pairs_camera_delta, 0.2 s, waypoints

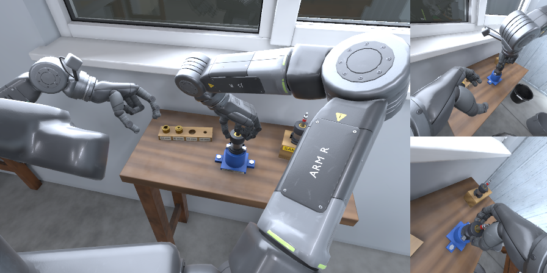R 88 -6 658, 2 71 71, 100 -3 0, 36, tips 16 21 124, 24 71 125, 6 72 125, -10 41 56, -22 41 51. L -150 -40 608, 56 80 22, -60 58 -55, 52, tips 15 -13 124, 24 -80 125, 7 -80 125, -10 -41 66, -22 -39 60. Camera 586, -2 -71 -71

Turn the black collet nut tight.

R: position x=+0 y=+1 z=+0 rotation rx=+0.2 ry=+6.7 rz=+6.7 grip=+1 thumb thumb_x=+0 thumb_y=-1 thumb_z=+0 index index_x=+0 index_y=+1 index_z=+0 middle middle_x=+0 middle_y=+1 middle_z=+0 ring ring_x=+1 ring_y=-1 ring_z=+1 little little_x=+1 little_y=-1 little_z=+0 | L: position x=+0 y=+0 z=+0 grip=-1 thumb thumb_x=+0 thumb_y=-1 thumb_z=+0 index index_x=+0 index_y=+0 index_z=+0 ring ring_x=+0 ring_y=+0 ring_z=+0 little little_x=+0 little_y=+0 little_z=+0
